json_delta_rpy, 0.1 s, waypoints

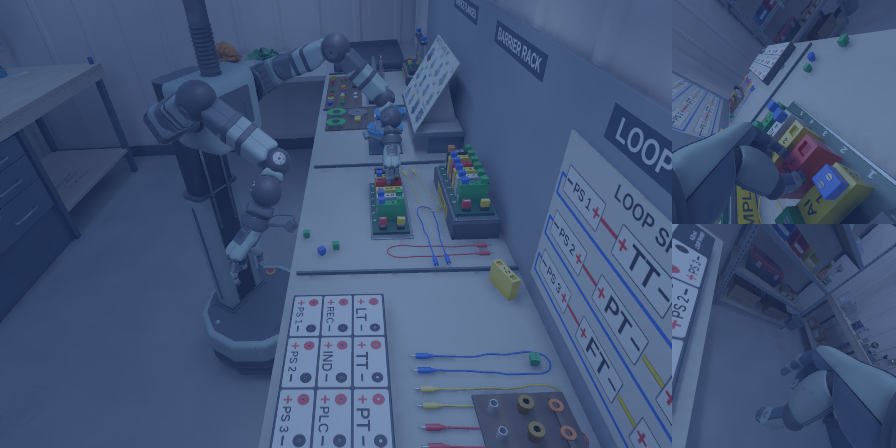R 511 -418 146, 0 0 -100, -26 -97 -1, 33, tips 12 8 104, 13 71 106, 5 37 62, -8 34 55. L 573 190 91, 0 1 -100, -49 87 1, 10, tips 13 -22 104, 13 -52 105, 5 -38 52, -9 -36 47. Base. Camera 1097 -883 796, -46 66 -59, 84 53 -7

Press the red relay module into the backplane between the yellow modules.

{"right": {"position": {"x": -0.1, "y": 0.3, "z": 0.0}, "grip": 0.42, "thumb": {"thumb_x": 0.1, "thumb_y": -0.3, "thumb_z": 0.3}, "index": {"index_x": 0.0, "index_y": 0.2, "index_z": 0.0}, "middle": {"middle_x": 0.0, "middle_y": 0.1, "middle_z": -0.8}, "ring": {"ring_x": 0.0, "ring_y": 0.2, "ring_z": -0.7}}, "left": {"position": {"x": -0.2, "y": 0.3, "z": -1.9}, "rotation": {"roll": -0.7, "pitch": 0.1, "yaw": 0.5}, "grip": 0.00, "thumb": {"thumb_x": 0.4, "thumb_y": -13.5, "thumb_z": -3.6}, "index": {"index_x": 2.0, "index_y": 12.7, "index_z": -4.4}, "middle": {"middle_x": 0.0, "middle_y": 0.5, "middle_z": 0.7}, "ring": {"ring_x": 0.0, "ring_y": -0.5, "ring_z": -0.5}}}
